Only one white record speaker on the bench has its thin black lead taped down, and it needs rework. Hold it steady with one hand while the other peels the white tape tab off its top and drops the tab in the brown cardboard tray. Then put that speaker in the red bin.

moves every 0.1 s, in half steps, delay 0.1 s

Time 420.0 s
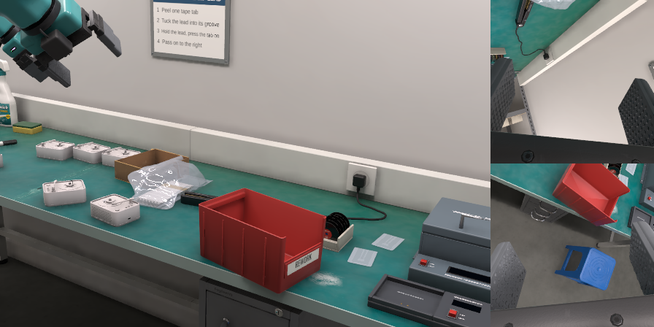C519 R438537478546567558585448492094 L381555596563570533498458591094

hold
R515510517495498503500 L500500500483480492500
R537526541487496506500 L500500500456450478500
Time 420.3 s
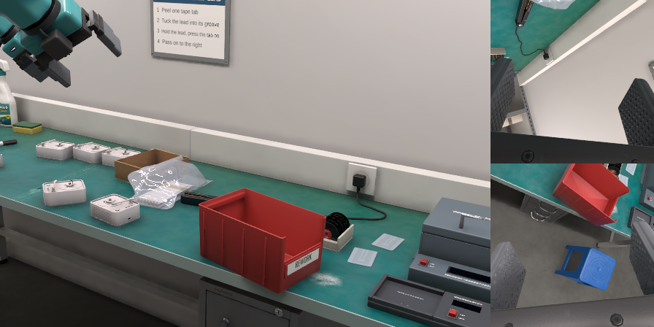C519 R438537478546567558585448492094 L381555596563570533498458591094

R549540561481494507500 L505506511450442476500
R550548570479490508500 L510514527465456484500
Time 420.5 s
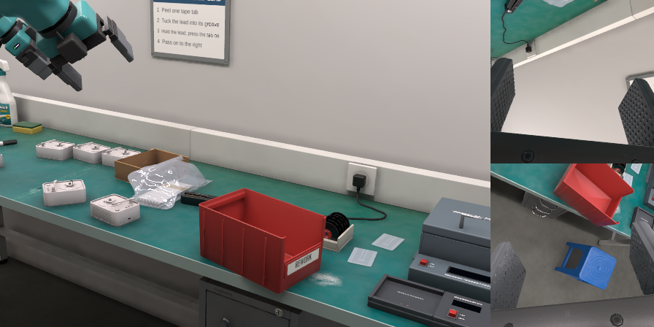C519 R443541484543572554587450497094 L381555596563570534473479594094

R544556576481488511500 L514522538477466493500
R534560578482486513500 L512522539481468495500
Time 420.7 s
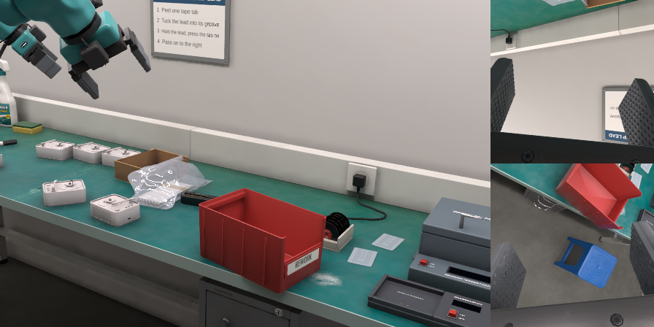C519 R449547492538577550588453504094 L382557599561571535459491591094

R523562575482486513500 L514524534480470498500
R515564578485484514500 L511528533480470498500
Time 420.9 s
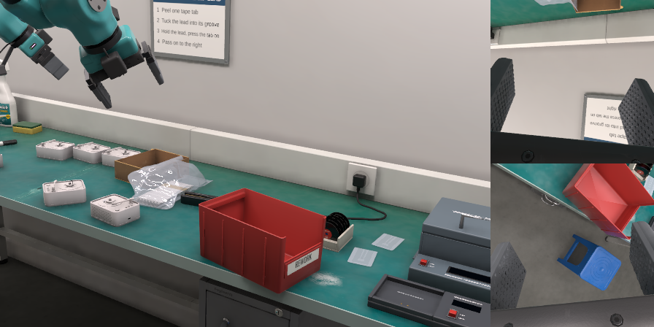C519 R452553500532582547590458512094 L384560604558573536448499585094

R509568579488482515500 L511530529480470498500
R501568579488480515500 L510532527480470498500
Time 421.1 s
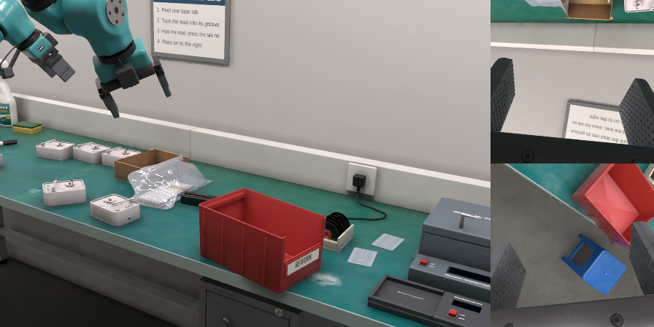C519 R453560509524586544591464520094 L385563607554576537439506579094

R494570579491480515500 L510534524478470499500
R488570580493480516500 L510536520478470499500
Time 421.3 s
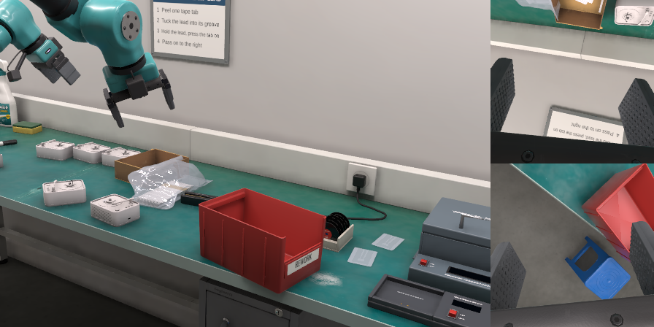C519 R453566515518589542591469526094 L386565609552577537433510573094

R483570576493478516500 L509536515478470499500
R479568574496478517500 L511536514478470499500
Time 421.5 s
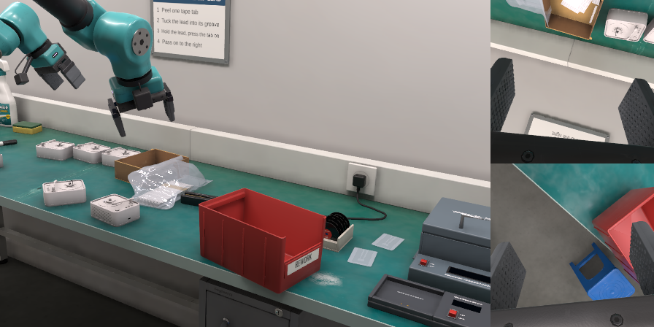C519 R451576526508591540590477536094 L387570612547581535423518561094

R475568574499478517500 L511540510477470500500
R470570574499478517500 L509542506478470502500
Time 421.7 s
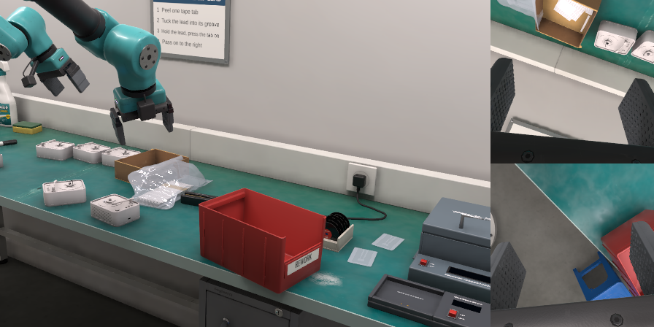C519 R449583534499592539588483544094 L388574613544584533417523550094

R467570572500478516500 L508542502478472502500
R463568570503478517500 L511544498478472502500
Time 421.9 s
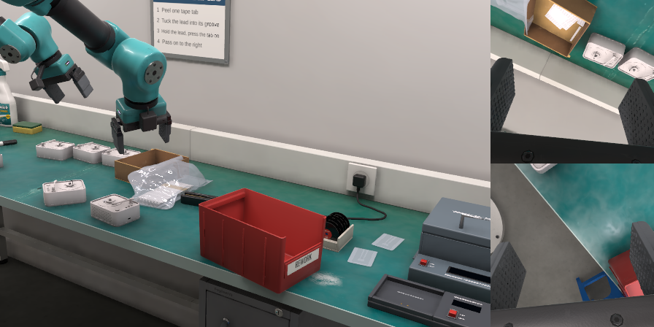C519 R445591542490592538585489551094 L389579614540587530412527539094

R460570569505478516500 L511546495477472500500
R459568567505478516500 L512546493476472503500
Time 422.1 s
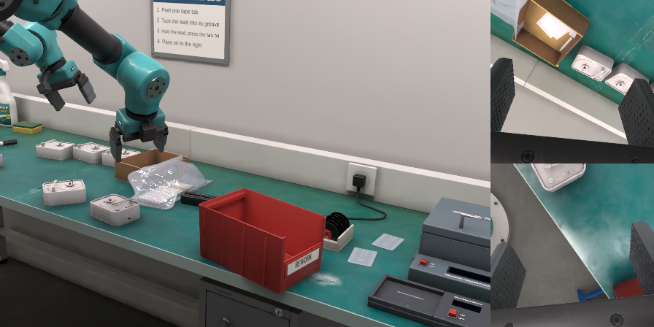C519 R442596547483591538582492556094 L390583614537589528409529530094

R455570565508478516500 L513546487476472503500
R455570560509480515500 L514546484476472503500
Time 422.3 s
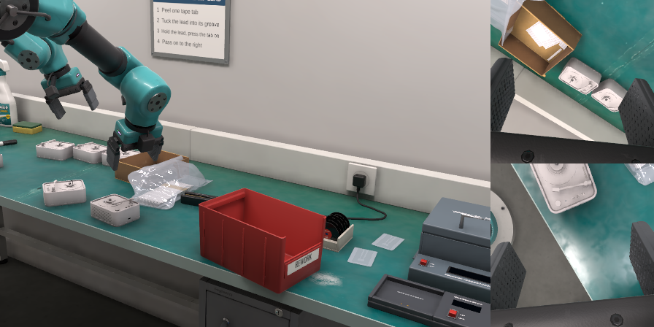C519 R436606556472588537576497565094 L392589613533592522406531514094

R454570559509480515500 L515546482476472503500
R456570555509480515500 L516546476476474503500
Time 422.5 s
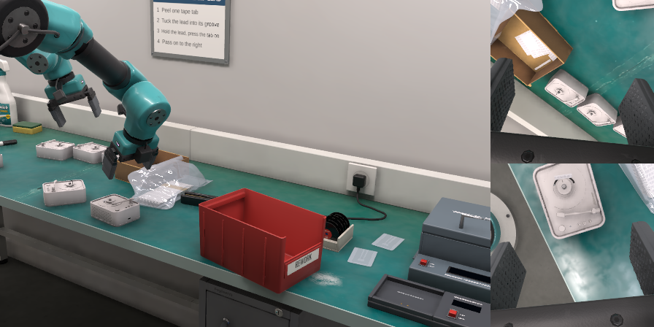C519 R431614563464585538571499570094 L393594611530594517405531501094

R460568546510484513500 L518546472475474501500
R469564533508490509500 L521548469473474502500
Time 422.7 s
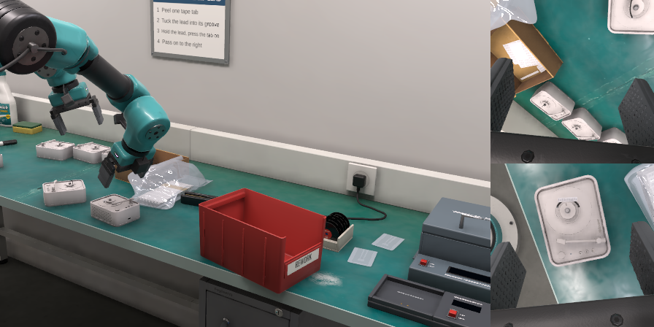C519 R426621569457582538566500575094 L395599608528595511405529489094

R481544519506494506500 L516534476480482503500
R493520507 L507516489492492502500
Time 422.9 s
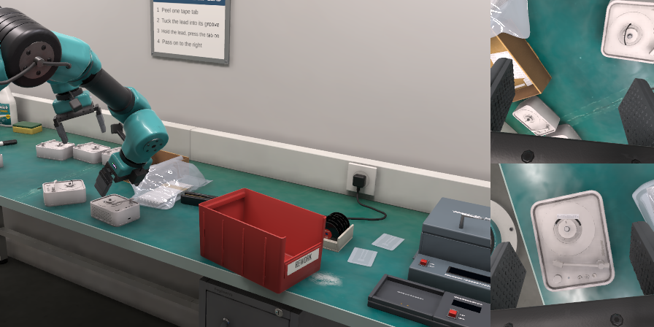C519 R423628572453580538563500577094 L397604605527596504406527477094

L502502499498498501500
hold
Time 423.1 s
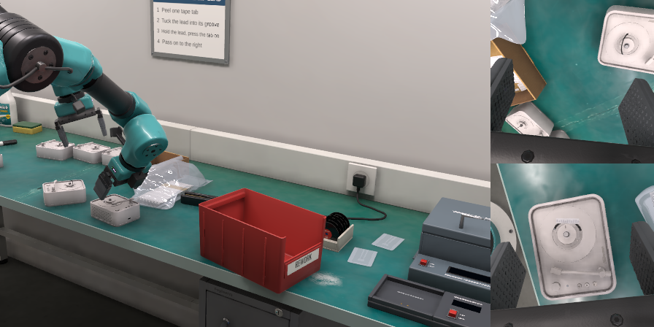C519 R422629572452579539563500578094 L398605604526596503407526475094

L498500501500500500460
R510510489500498500500 L500506493494494501460
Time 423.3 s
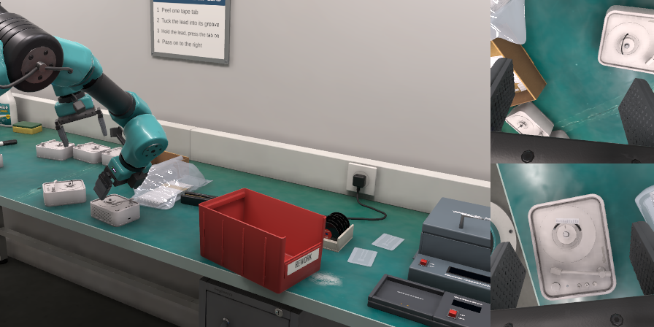C519 R422629572452579539563500578094 L398605604526597503407526475094

R523528472 L503518482485484502460
R526544470500498500500 L507526472479478504460
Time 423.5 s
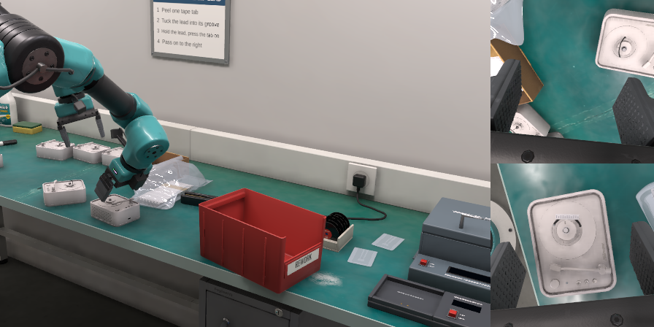C519 R424630571452579538562500578094 L398606603526597501408525471078

R515552482 L508528467477478505460
R506552494 L513530464474478504500
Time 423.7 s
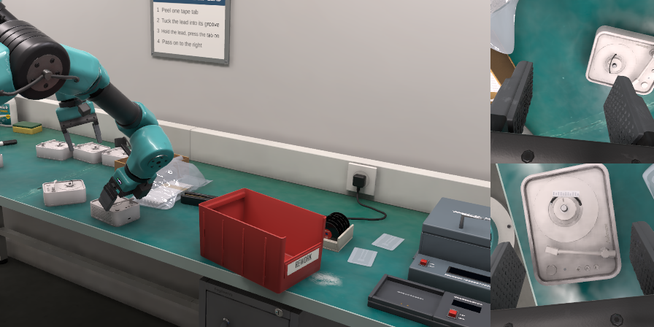C519 R426636568452579538562500579094 L399609600524597495410520461060

R502542499500500500478 L518532461474478504500
R500528500 L526538454474478504500
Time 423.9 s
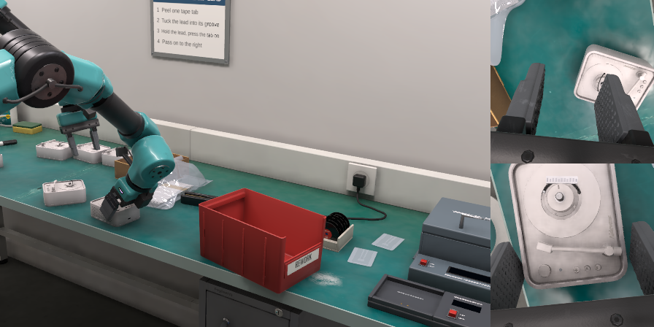C519 R427641567452579538562500579094 L400613596524596487414515452042

L533544447474478504500
L539550448479482504500
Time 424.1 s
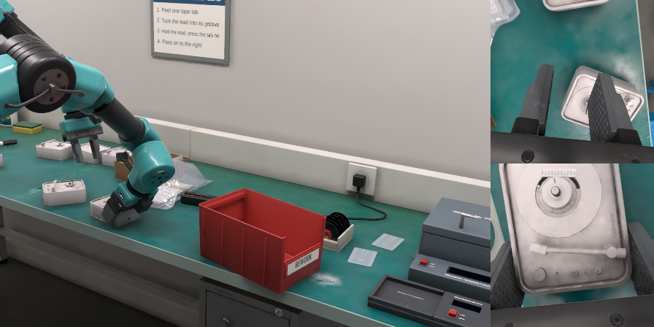C519 R427643567452579538562500579084 L403617590524595480418509444033

L541552449483486503500
L538550455488490503500
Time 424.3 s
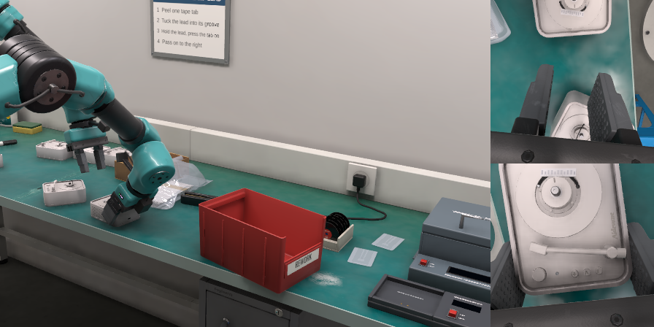C519 R427643567452579538562500579084 L408623585524594475422503438033

L531542467
L520528479497498499500
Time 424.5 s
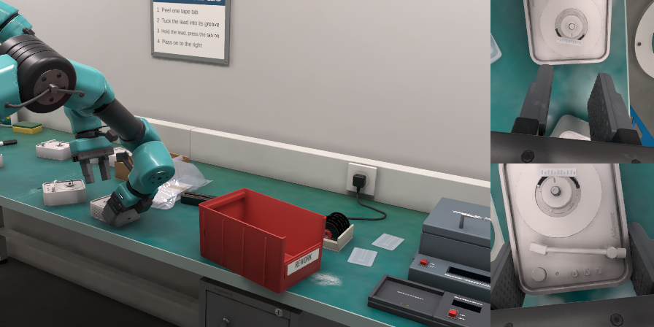C519 R427643567452579538562500579084 L412628580524593472424500435033

L508510490
hold
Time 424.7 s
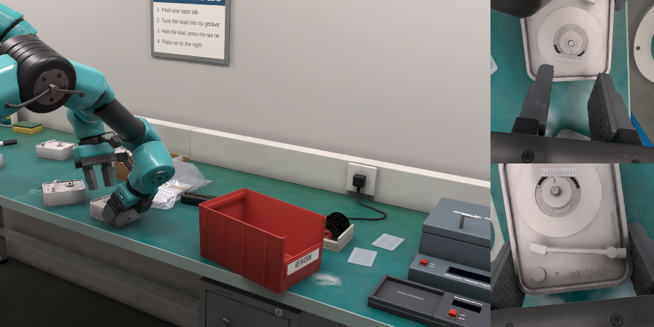C519 R427643567452579538562500579084 L414630579524593471424500435033

L500500500
hold
L509504495
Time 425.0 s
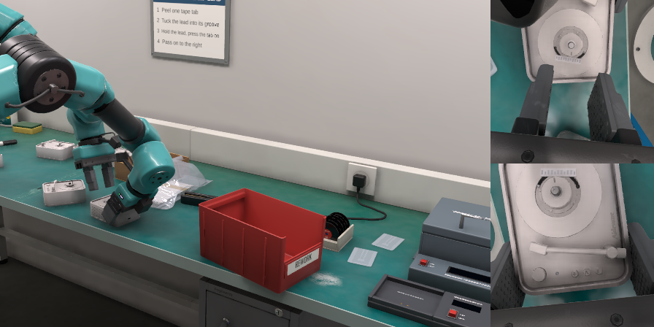C519 R427643567452579538562500579084 L414630578524593471424500435033

L521510485
L529514478500502500500
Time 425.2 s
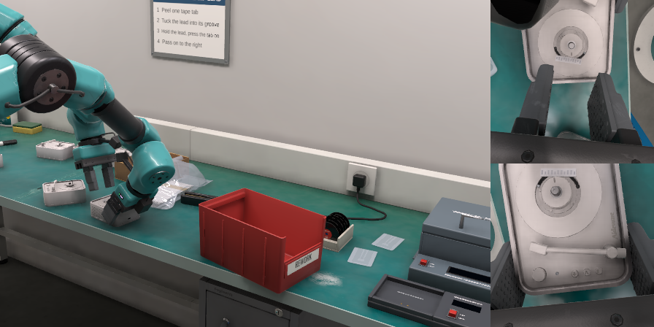C519 R427643567452579538562500579084 L414630578524593471424500435033

L530514477
L523514481
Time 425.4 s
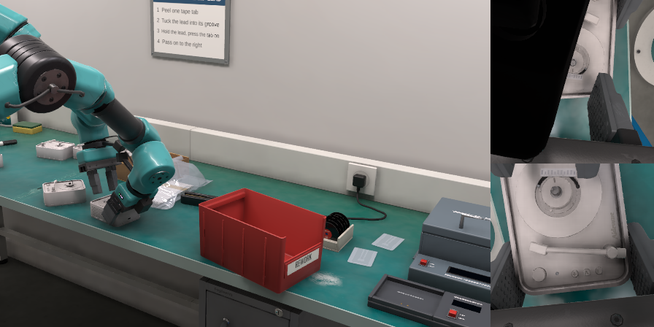C519 R427643567452579538562500579084 L418632576524593471423500436033

L512512488
L504510495
